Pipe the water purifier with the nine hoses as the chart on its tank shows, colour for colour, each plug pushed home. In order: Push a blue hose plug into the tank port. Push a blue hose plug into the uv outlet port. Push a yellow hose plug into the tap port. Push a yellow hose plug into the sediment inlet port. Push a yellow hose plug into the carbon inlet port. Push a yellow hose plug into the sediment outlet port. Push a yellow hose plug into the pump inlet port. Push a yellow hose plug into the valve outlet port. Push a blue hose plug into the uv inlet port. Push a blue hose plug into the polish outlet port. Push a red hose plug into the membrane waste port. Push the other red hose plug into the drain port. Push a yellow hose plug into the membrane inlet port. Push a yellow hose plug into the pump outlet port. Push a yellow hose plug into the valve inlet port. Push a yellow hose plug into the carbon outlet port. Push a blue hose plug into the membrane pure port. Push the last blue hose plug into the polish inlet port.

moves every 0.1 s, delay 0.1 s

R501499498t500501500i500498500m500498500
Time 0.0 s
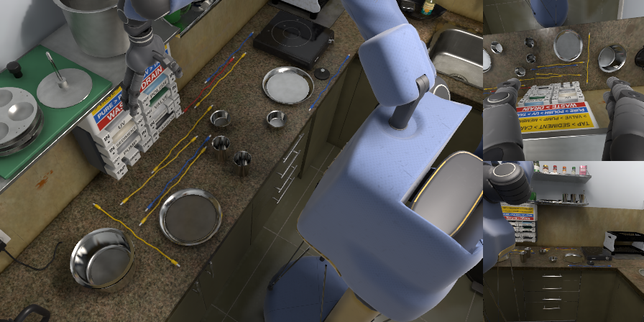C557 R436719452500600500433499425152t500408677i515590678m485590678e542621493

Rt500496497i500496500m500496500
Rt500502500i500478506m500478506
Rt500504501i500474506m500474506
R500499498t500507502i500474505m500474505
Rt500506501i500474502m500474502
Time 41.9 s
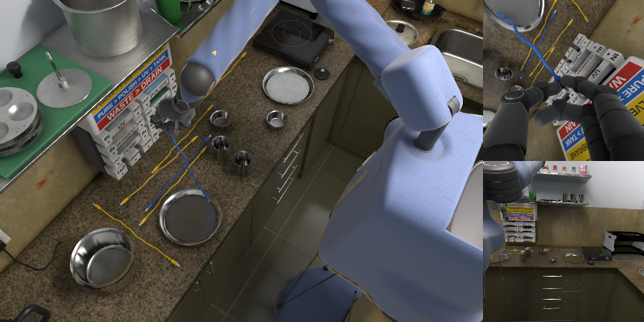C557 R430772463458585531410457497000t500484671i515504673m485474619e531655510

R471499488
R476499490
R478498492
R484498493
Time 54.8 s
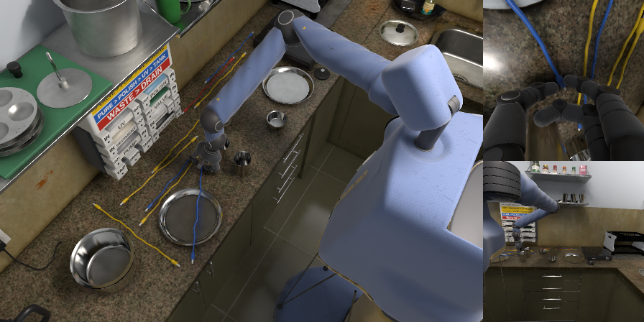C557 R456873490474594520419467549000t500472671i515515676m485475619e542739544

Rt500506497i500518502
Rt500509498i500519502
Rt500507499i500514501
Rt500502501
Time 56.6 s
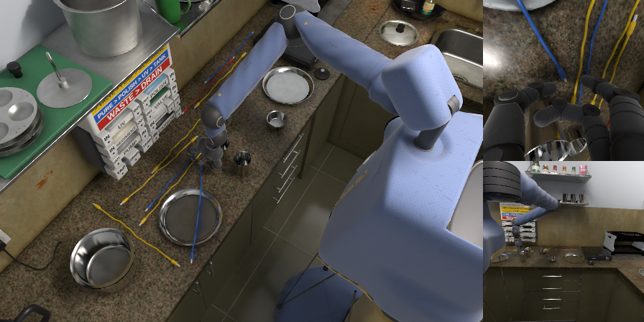C557 R459862490474594522416466543008t500477669i515540678m485475619e542729545

R522448495509486495500e498460499
R524448494510484494500e498459497
R525449494511483494500e498457495
R525450494511483493500e497456493
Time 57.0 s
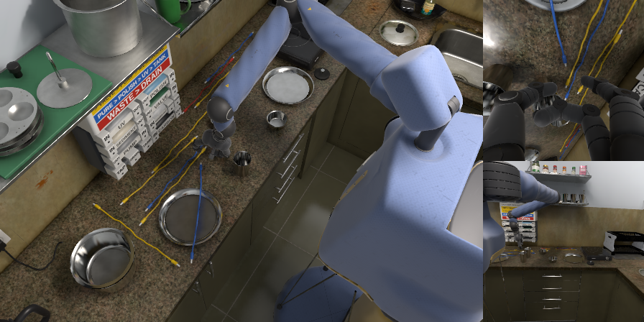C557 R468841488473592528408467520008t500477669i515540678m485475619e542711545

R523455494510485493500e494446486
R520460495509487494500e492435479
R517469496508490495500e493443478
R514474496506492495500e497457483
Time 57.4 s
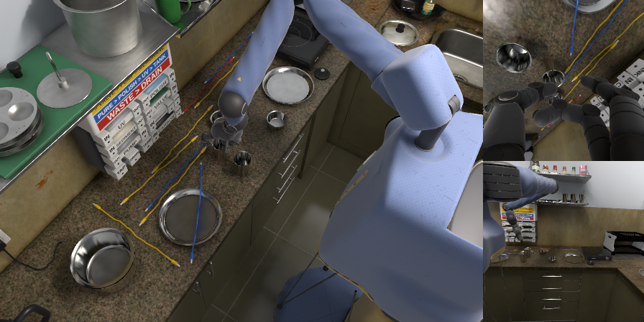C557 R478824487473590535404473495008t500477669i515540678m485475619e539687537

R510483497504494496500e499473488
R506489499503496498500e499482491
R503494499e500490496
R501497498500500499500e500497498
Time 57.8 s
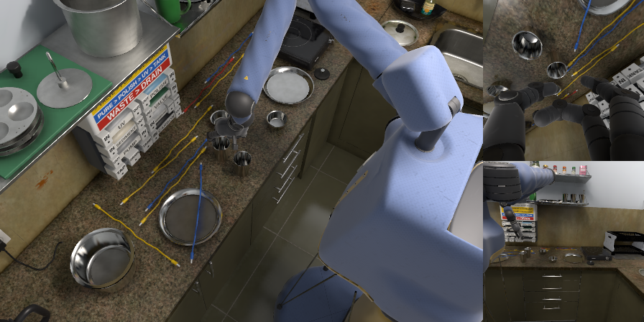C557 R481818486473589538404477486008t500477669i515540678m485475619e539678533

hold
hold
B499501500
B494507500
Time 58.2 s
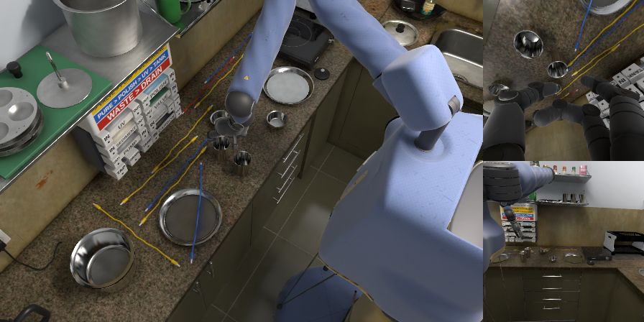C557 R481818486474589538403478487008t500477669i515540678m485475619e538677532

B485517500
B474528501
B467537501
B463541501
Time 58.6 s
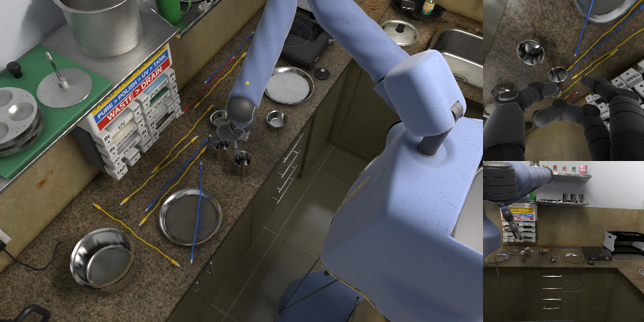C557 R483818475474589537403478487008t500477669i515540678m485475619e539677517

B464541501
B469535501
B478525500
B488513500
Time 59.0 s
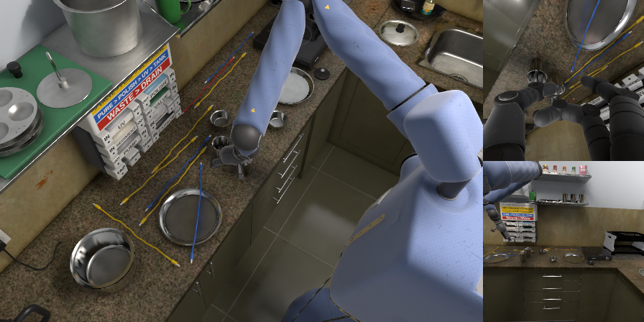C557 R486817452474589538404478486008t500477669i515540678m485475619e543678499

hold
hold
hold
hold
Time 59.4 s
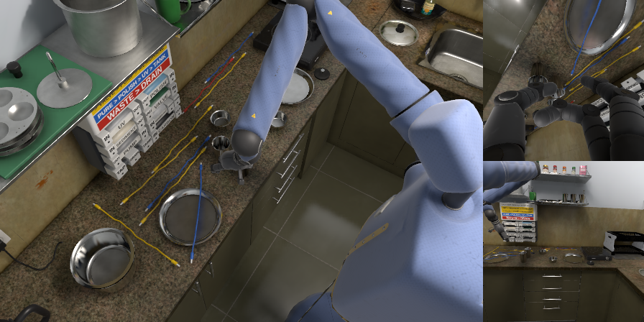C557 R486818452474589537403478487008t500477669i515540678m485475619e544678498

hold
hold
hold
hold
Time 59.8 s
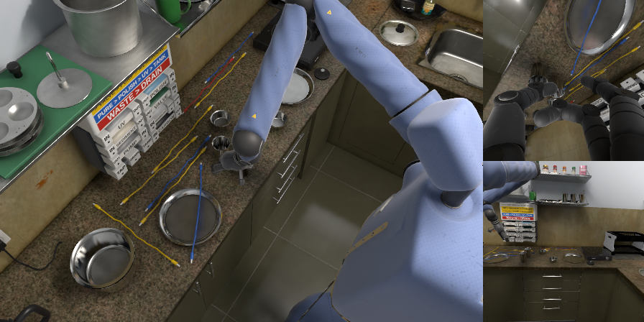C557 R486818450474589538404478486008t500477669i515540678m485475619e543677497

hold
hold
R498501500500501501500
R495505503500503501500
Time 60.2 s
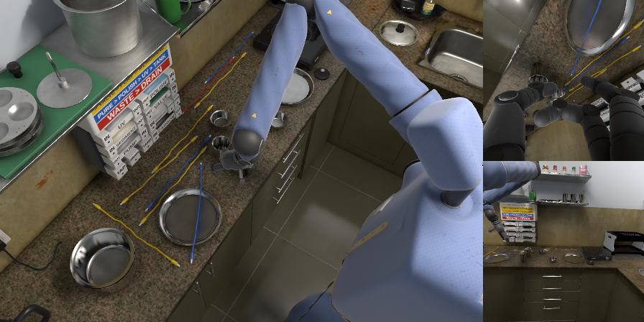C557 R486818451474589537403478487008t500477669i515540678m485475619e543678498

R491513509499505502500
R487519515498508503500
R482525521497510505500
R478530524496512506500e504530514
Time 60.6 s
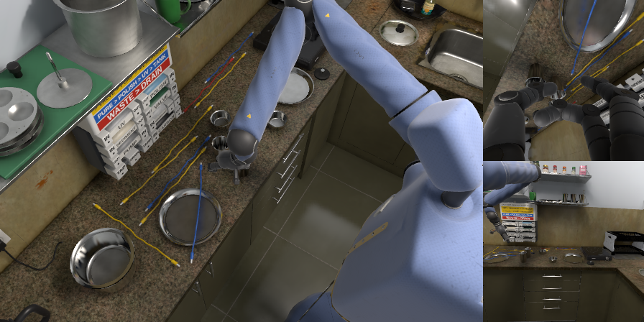C557 R482824456475589538403474496008t500477669i515540678m485475619e544686501

R477534526496513506500e504533514
R476535526496513507500e503534512
R476537526496513507500
R476537526497513507500
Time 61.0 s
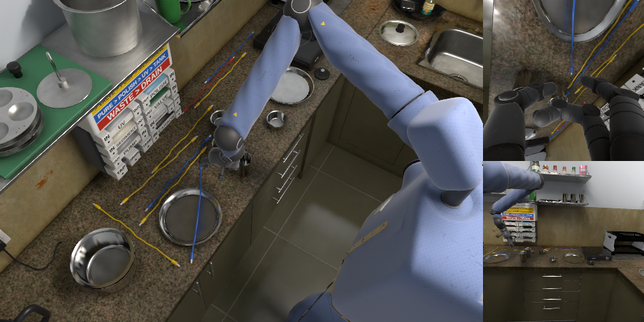C557 R472840468475589537407467516008t500477669i515540678m485475619e544699506

R478538526497512506500
R480537524497511506500
R483533520497509506500e508544512
R486529515498507505500e514551515
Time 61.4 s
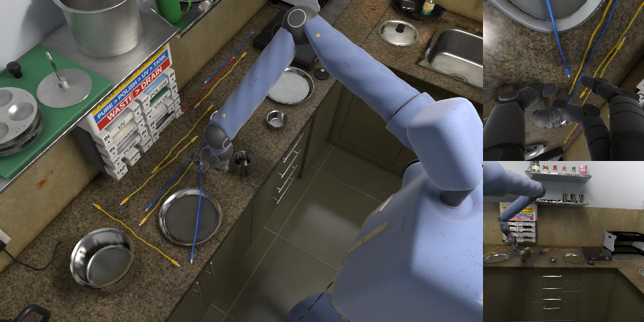C557 R462856479475589538414461534008t500477669i515540678m485475619e545715509

R491526511499505503500e515551514
R494521508499503502500e515545510
R497514504500501502500e512532507
R499508502e509521505
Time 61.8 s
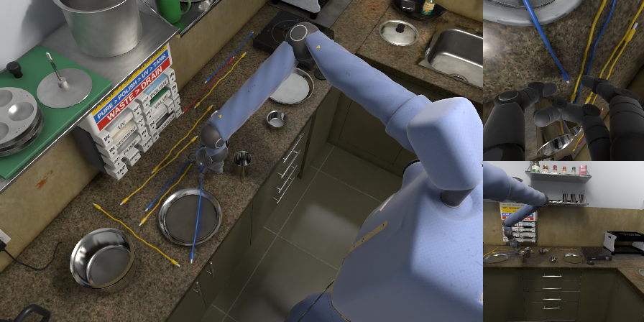C557 R459867484475589537418460540008t500477669i515540678m485475619e550733513

R500503499500500501500e505512502
Re503506501
hold
hold
